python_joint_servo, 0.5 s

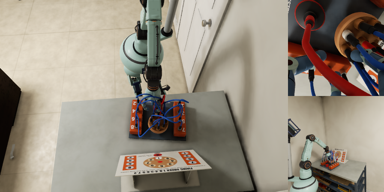R joints 23 10 117 4 31 8, 425 -190 149, 24 -12 -96, 80 -54 26, 42, tips 0 -26 147, 27 20 148, -23 14 147. Torso joints 272. Base. Camera 875 -464 1213, -44 22 -87, 45 89 0
arm.servo_j([0.407, 0.171, 2.035, 0.068, 0.539, 0.136])
arm.gripper.move(0.042)
arm.move_thumb(0.000, -0.026, 0.147)
arm.move_index(0.027, 0.020, 0.148)
arm.move_middle(-0.023, 0.014, 0.147)
torso.move(0.272)
base.move(0.000, 0.000, 0.000)

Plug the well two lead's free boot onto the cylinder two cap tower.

arm.servo_j([0.472, 0.013, 2.244, 0.127, 0.496, 0.020])
arm.gripper.move(0.036)
arm.move_index(0.023, 0.011, 0.147)
